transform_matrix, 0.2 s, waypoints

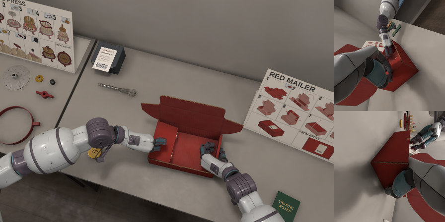R 741 -139 827, 77 4 -64, -6 100 -2, 15, tips 20 38 154, 30 73 153, 6 76 154. L 666 108 897, 42 -17 -89, -6 98 -21, 7, tips 23 -48 148, 30 -65 145, 6 -85 152. Base. Camera 325 -127 2194, 35 16 -92, 35 -94 -3
right matrix: -0.641 -0.063 0.765 0.741 -0.053 0.998 0.037 -0.139 -0.766 -0.017 -0.643 0.827; gripper: 0.015; thumb: 0.020 0.038 0.154; index: 0.030 0.073 0.153; middle: 0.006 0.076 0.154
left matrix: -0.906 -0.059 0.420 0.666 -0.142 0.975 -0.169 0.108 -0.399 -0.213 -0.892 0.897; gripper: 0.007; thumb: 0.023 -0.048 0.148; index: 0.030 -0.065 0.145; middle: 0.006 -0.085 0.152
base: 0.000 0.000 0.000

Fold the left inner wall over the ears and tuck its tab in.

right matrix: -0.602 -0.108 0.791 0.743 -0.059 0.994 0.090 -0.134 -0.796 0.008 -0.605 0.816; gripper: 0.003; thumb: 0.022 0.049 0.151; index: 0.030 0.073 0.154
left matrix: -0.904 -0.054 0.423 0.677 -0.133 0.978 -0.160 0.112 -0.405 -0.201 -0.892 0.875; gripper: 0.023; thumb: 0.023 -0.038 0.151; index: 0.030 -0.078 0.152; middle: 0.006 -0.087 0.153
base: 0.000 0.000 0.001
